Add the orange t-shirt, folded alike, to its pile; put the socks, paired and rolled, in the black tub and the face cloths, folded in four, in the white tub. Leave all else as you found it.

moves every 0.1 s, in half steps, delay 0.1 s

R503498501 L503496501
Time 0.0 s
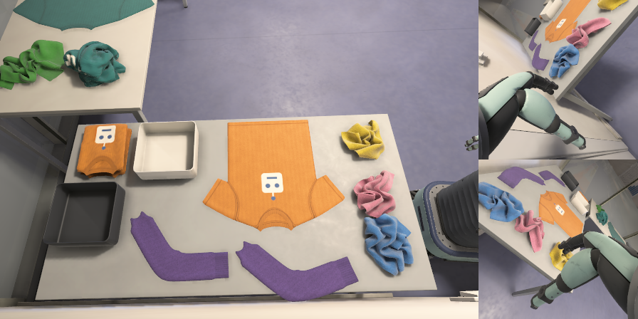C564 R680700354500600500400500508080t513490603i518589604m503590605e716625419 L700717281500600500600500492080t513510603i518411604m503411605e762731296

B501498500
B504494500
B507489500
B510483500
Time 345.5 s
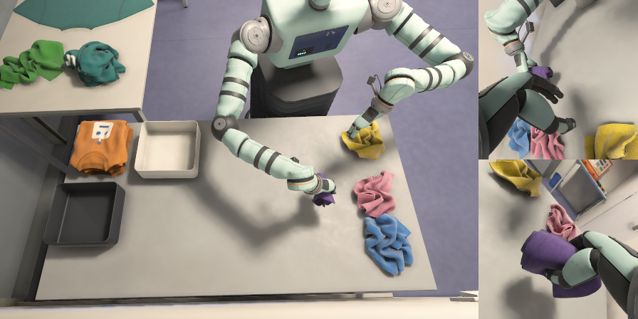C564 R563737335500600500600500500012t514528603i518552605m503553604e483700379 L595718381506600506574492566039t512486604i518435605m503435605e673690425

R482472501500524500500
R478472501500524500500
R475472501500524500500
R470474501500524500500
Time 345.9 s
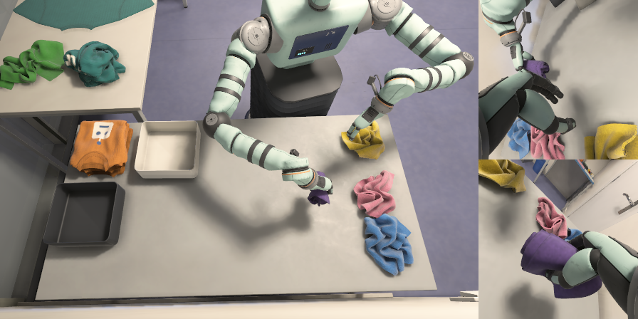C564 R558732334500600500598500481012t513528603i518552605m503553604e476697380 L595718381506600506574492566039t512486604i518435605m503435605e673690425

R468474500500524500500
R465474499502524499500
R462474499502524499500
R458474499500524500500
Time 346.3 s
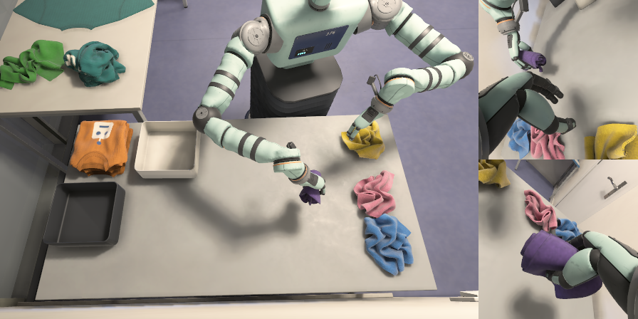C564 R551727334500600500593500464012t512528603i518551604m503553604e468692383 L594718381506600506574492566039t512486604i518435605m503435605e673690425

R455474498500526500500
R455476498500526500500
R453476499500524500500
R451476498500524500500
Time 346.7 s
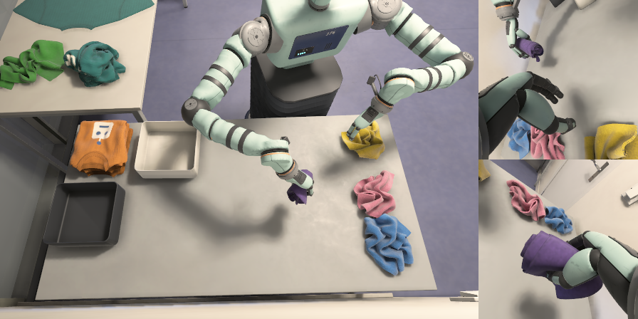C564 R542722333500600500585500448011t511528603i518551604m503553604e462688386 L594718381506600506574491566039t512486604i518435605m503435605e673690425

R448476498501524502500
R445476497501524502500
R445476497500524500500
R448478498498522501500
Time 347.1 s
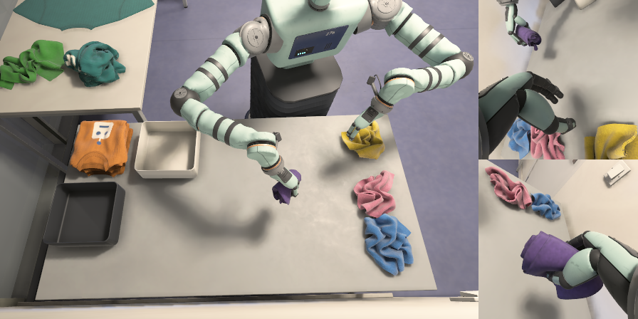C564 R529717332500600500573500432011t511528603i518551604m503553604e453681393 L594718381506600506574491566039t512486604i518435605m503435605e673690425

R468486500498514501500
R489494501500506500500
R501496502
Ri499490497
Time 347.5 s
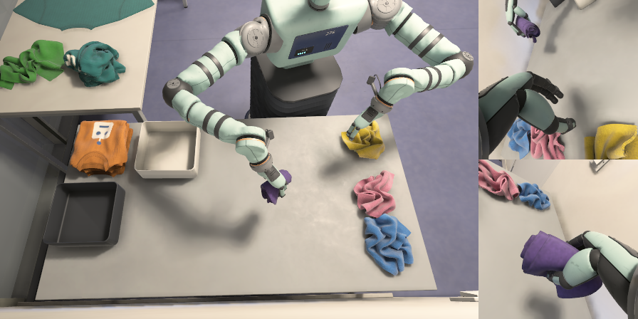C564 R523715331500600500567500426011t510528603i518551604m503553604e451679395 L594718381506600506574491566039t512486604i518435605m503435605e673690425

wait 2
Rt504516495
hold
Ri500489496
hold
Rm500494498
hold
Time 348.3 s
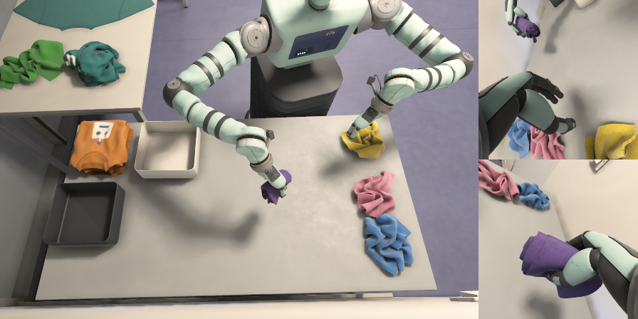C564 R523715331500600500567500426011t510528603i519550605m503553605e451679395 L594718381506600506574491566039t512486604i518435605m503435605e673690425

hold
hold
hold
Rt505517494
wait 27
B500497499
B499491497
B498481494
B497471490
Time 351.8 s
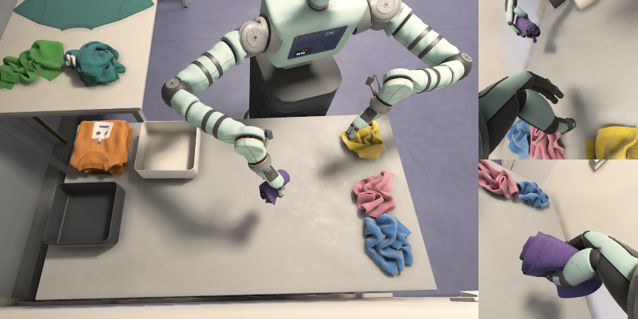C564 R519715331500600500566500425011t510528603i519550605m503553605e446679395 L591718380506600506575492566039t512486604i518435605m503435605e669690423

B496463487
B495455484
B494448482
B494443480
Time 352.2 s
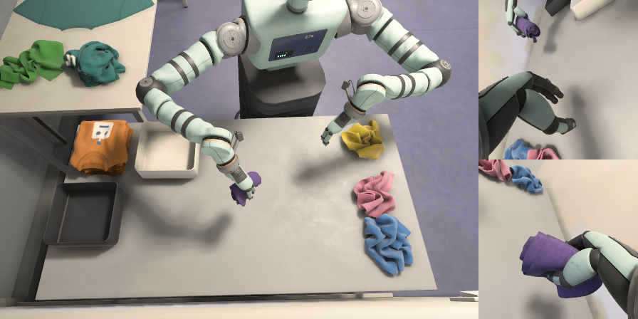C564 R492715330500600500562500422011t510528603i519550605m503553605e422679398 L565718376506600505578492562039t512486604i518435605m503435605e646690415

B493439478
B493435477
B492433477
B492432477
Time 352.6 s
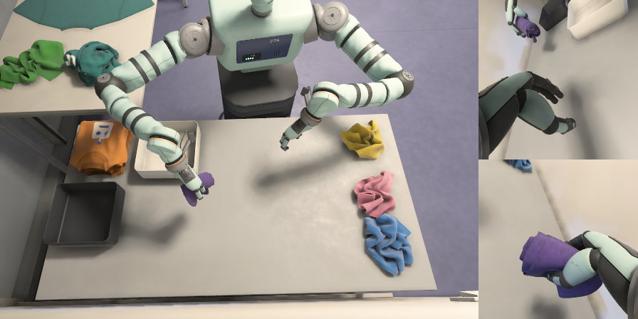C564 R453715331500600500557500418011t510528603i519550605m503553605e389679404 L530718372507600505582491557039t512486604i518435605m503435605e613690406

B492433477
R502496503 B493436477
B493440478
B494445480
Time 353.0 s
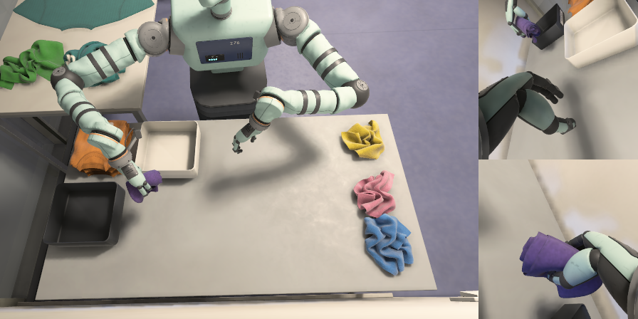C564 R413716335500600500551500414011t509528603i519550605m503553605e355679412 L493718370508600504586491551039t512486604i518435605m503435605e579690398

B495451483
B496458486
B496465488
B497474491
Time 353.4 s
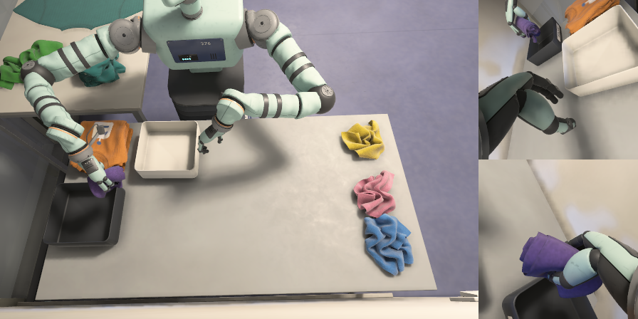C564 R388716339500600500547500412011t509528603i519550605m503553605e333679418 L469718371508600504588491547039t512486604i518435605m503435605e557690395

B498484494
B499493498
hold
hold
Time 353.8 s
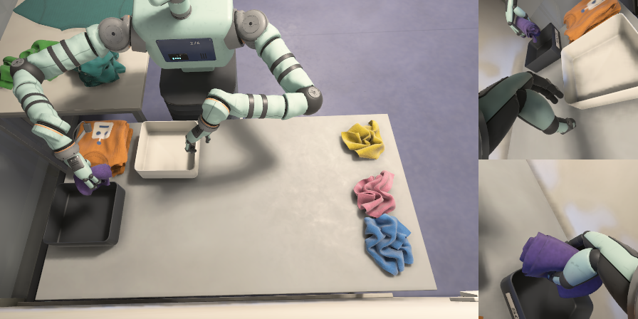C564 R382715340500600500546500411011t509528603i519550605m503553605e328679420 L464718371508600504588491546039t512486604i518435605m503435605e551690394

hold
hold
hold
R490502490500506500500
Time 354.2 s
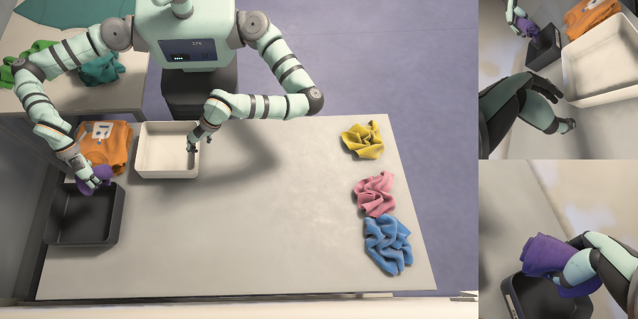C564 R382715340500600500546500411011t509528603i519550605m503553605e328679420 L464718371508600504588491546039t512486604i518435605m503435605e551690394

R483506478500514500500
R480508472500516500500
R479508471498516501500
R478506473498516501500
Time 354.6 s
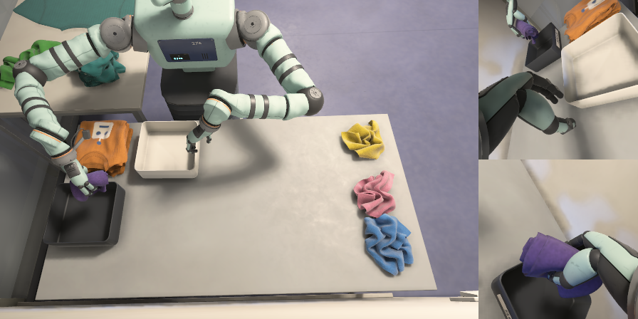C564 R378718334500600500537500407011t509528603i519550605m503553605e329681418 L464718371508600504588491546039t512486604i518435605m503435605e551690394

R478506473500516500500
R478508473500516500500
R478508473498516501500
R477508472498516501500
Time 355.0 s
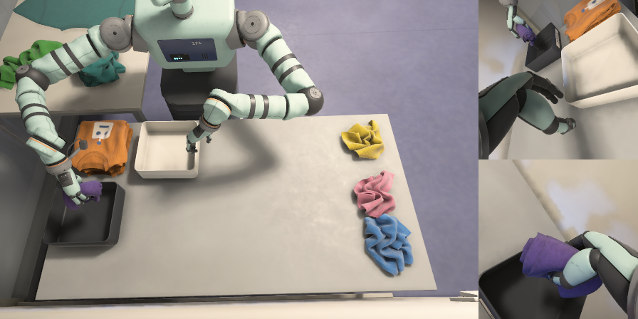C564 R372720328501600500525500403011t509528603i519550605m503553605e331683415 L464718371508600504588491546039t512486604i518435605m503435605e551690394

R477508472498516501500
R478506473500516500500
R480504477500514500500
R489502485498510501500
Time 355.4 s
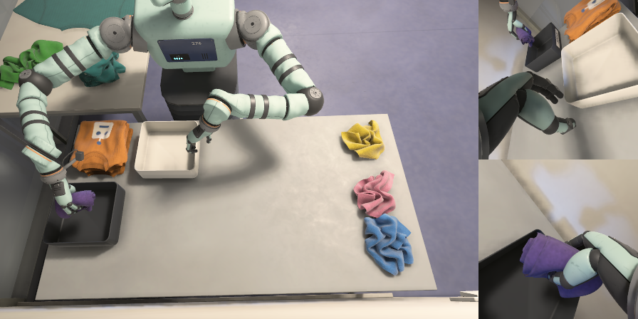C564 R368722322501600501515500401011t508528603i519550604m503553605e333684413 L464718371508600504588491546039t512486604i518435605m503435605e551690394

hold
hold
hold
hold
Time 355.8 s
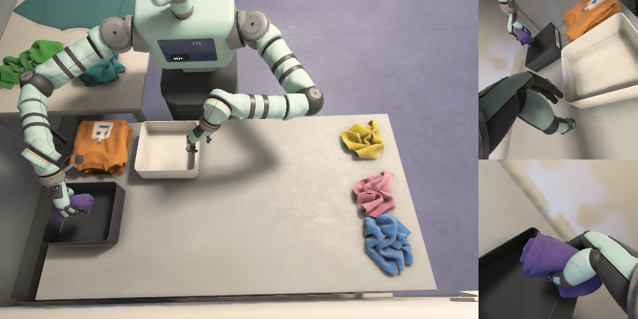C564 R367723321500600500512500401011t508528603i519549604m503553605e334685412 L464718371508600504588491546039t512486604i518435605m503435605e551690394

hold
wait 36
R494518494500502500500
R487540485500506500500
R486546483500506500500
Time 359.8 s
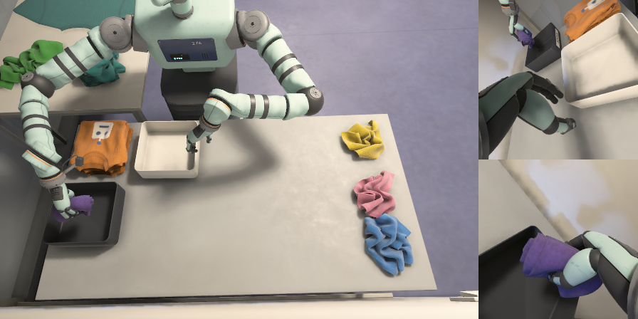C564 R365728319500600500511500401011t508528603i519549604m503553605e335687411 L464718371508600504588491546039t512486604i518435605m503435605e551690394

R487544485500506500500
R489540488498506501500
R492538493498506501500
R495538496500506500500
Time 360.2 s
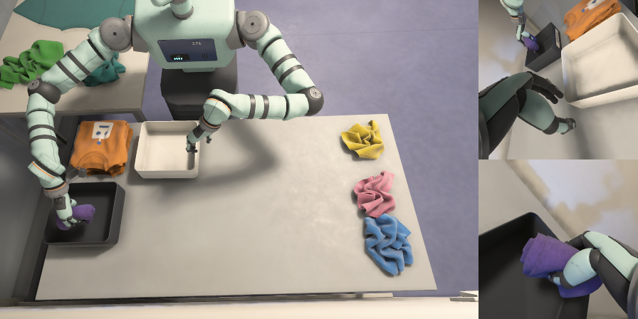C564 R363737316500600500507500400011t508528603i519549604m503553605e336691410 L464718371508600504588491546039t512486604i518435605m503435605e551690394

R496536498500506500500
R498536501
R499536503
R500532504
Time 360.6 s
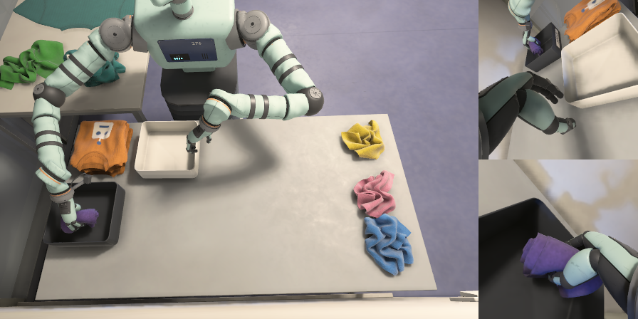C564 R362747315500600500504500400011t508528603i519549604m503553605e338696409 L464718371508600504588491546039t512486604i518435605m503435605e551690394

R501526506
R500520507
R501516509
R502512515
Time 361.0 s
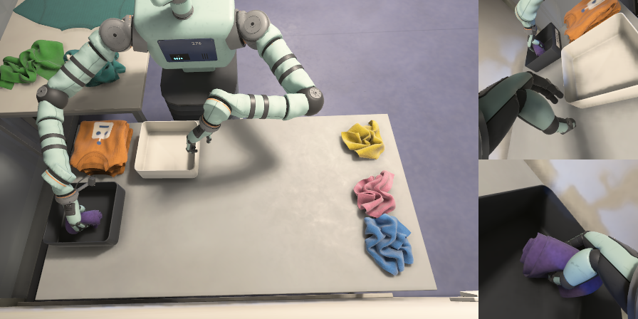C564 R361753316500600500504500400011t508528603i519549604m503553605e338699410 L464718371508600504588491546039t512486604i518435605m503435605e551690394

R501508518
R500504521
R501502522
R502500515
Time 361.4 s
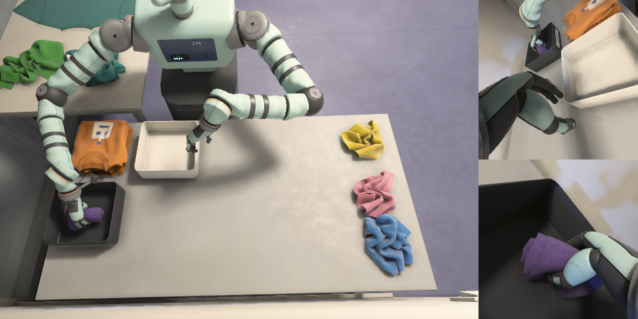C564 R361754320500600500504500400010t508528603i519549604m503553605e336699413 L464718371508600504588491546039t512486604i518435605m503435605e551690394

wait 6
Rt506515495i498491497
Rt506513496i499492497
Rt506512497i499493498m500495499
R499498503t505508498i500496499m500497499
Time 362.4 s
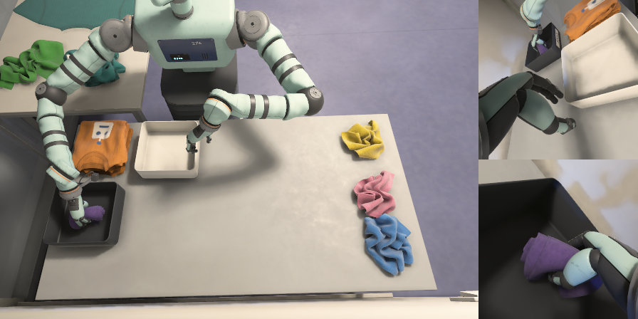C564 R361755321500600500504500400011t509527604i518550605m503553605e336699413 L464718371508600504588491546039t512486604i518435605m503435605e551690394

Rt505500500i499503500m500501500
R501498502t504494501i499507500m500505500
Rt503493501i500508500m500505500
Rt502494500i500506500m500504500
Rt502496500i500504500
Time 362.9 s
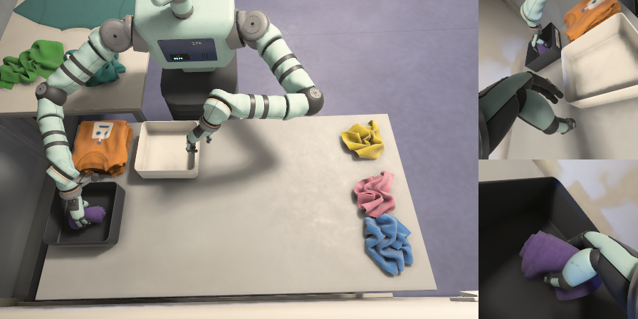C564 R361755321500600500504500400025t512521604i518558605m503559605e336699413 L464718371508600504588491546039t512486604i518435605m503435605e551690394

Ri500501500
Rt501496500i500502500m500502500
Rt500495500i500505500m500505500
hold
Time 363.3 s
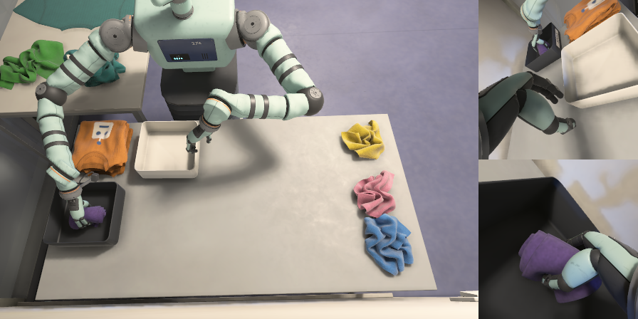C564 R361755321500600500504500400032t513517604i518561605m503561605e336699413 L464718371508600504588491546039t512486604i518435605m503435605e551690394

Rt499497500
Rm500502500
Rt500494500i500506500m500507500
Rt500494500i500506500
hold
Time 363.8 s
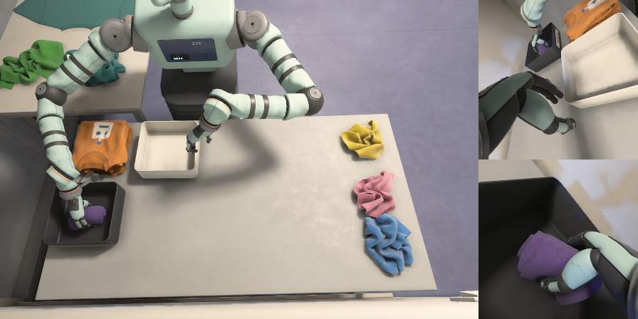C564 R361755321500600500504500400043t513512604i518567605m503568605e336699413 L464718371508600504588491546039t512486604i518435605m503435605e551690394

hold
hold
Rt500499500i500501500
Rt500493500i500507500m500506500
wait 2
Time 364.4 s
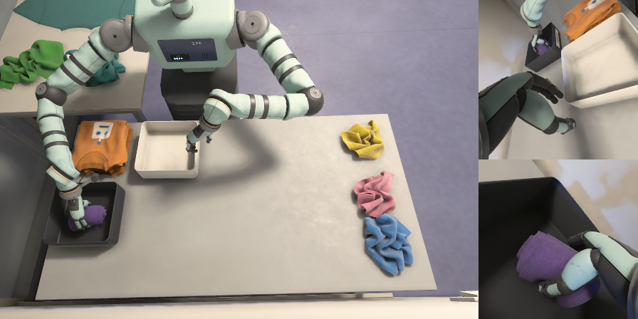C564 R361755321500600500504500400056t513505604i518574605m503573605e336699413 L464718371508600504588491546039t512486604i518435605m503435605e551690394

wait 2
Rt500499500i500501500m500502500
Rt500493500i500507500m500507500
hold
Rt500495500i500505500
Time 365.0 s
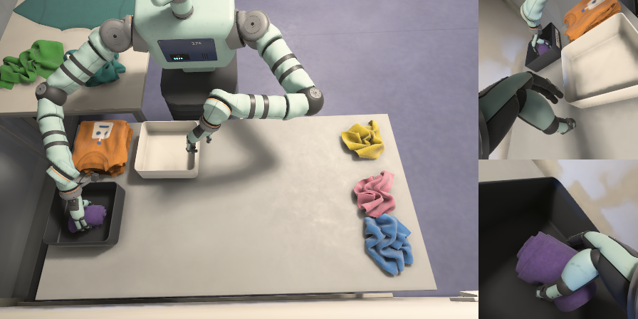C564 R361755321500600500504500400070t513498605i518581605m503580605e336699413 L464718371508600504588491546039t512486604i518435605m503435605e551690394

hold
hold
Rt500498500i500501500m501502500
Rt500494499i500506499m501507500
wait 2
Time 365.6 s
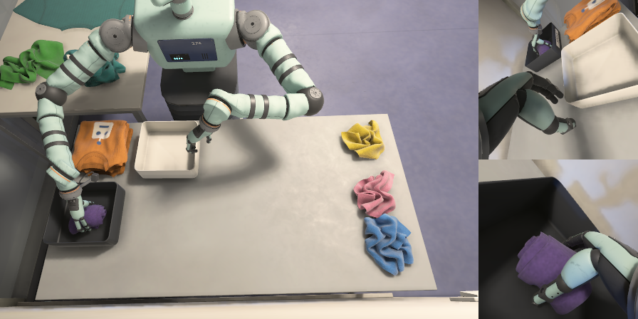C564 R361755321500600500504500400080t513492604i518588605m504587605e336699413 L464718371508600504588491546039t512486604i518435605m503435605e551690394

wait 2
Rt500497499i500502499m500502499
Rt500493496i500506496m500506496
hold
Ri500506496
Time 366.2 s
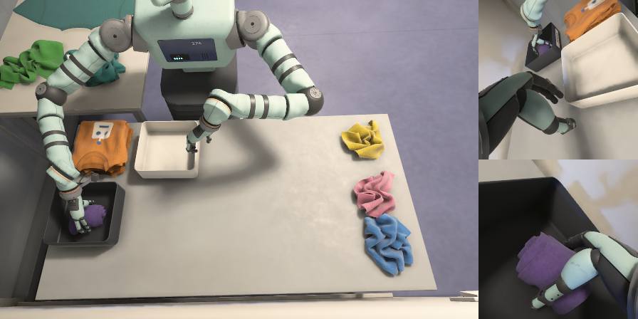C564 R361755321500600500504500400080t512487602i518590604m504592604e336699413 L464718371508600504588491546039t512486604i518435605m503435605e551690394

Rt502499499i500504497
Rt502499500
Ri500503498
Ri500503498
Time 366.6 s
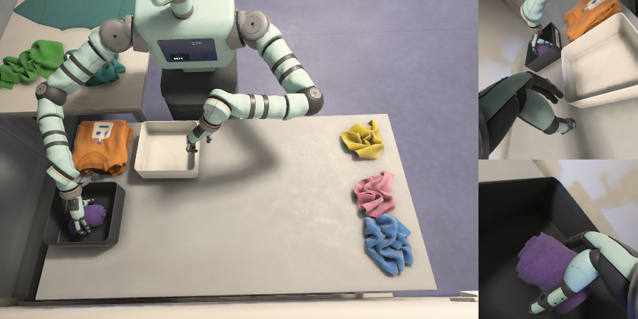C564 R361755321500600500504500400080t514483600i518593603m504596601e336699413 L464718371508600504588491546039t512486604i518435605m503435605e551690394

Rt498500500i500503498
R501494502i500503498
R501488502i500503498
R501480502t500500499i500504497m500501500
